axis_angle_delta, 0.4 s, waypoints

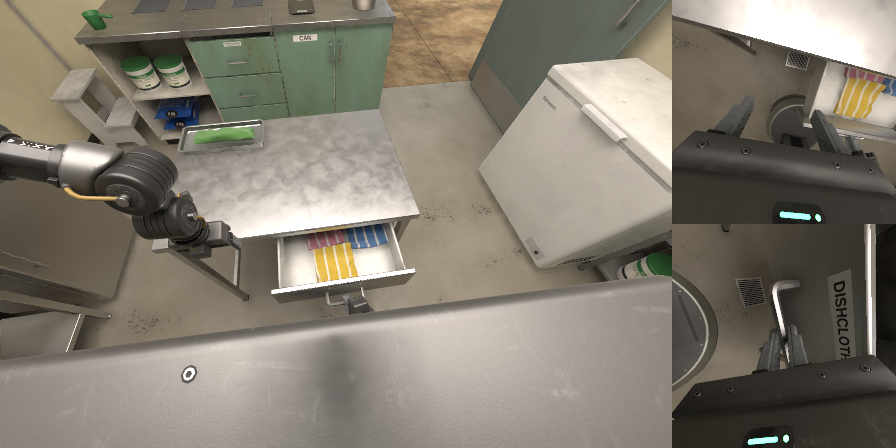R 276 -63 728, 64 27 -71, 74 2 67, 12. L 400 258 977, 17 0 -98, 3 -100 1, 80. Base. Head -7 60. Camera 115 -8 1535, 49 -6 -87, -12 -99 0

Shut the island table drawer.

right position: 14.7 0.5 0.0; rotation: 0.08 -0.97 -0.21 0.3; gripper: 0.6
left position: 0.1 0.0 0.0
base: 0.0 0.0 0.0
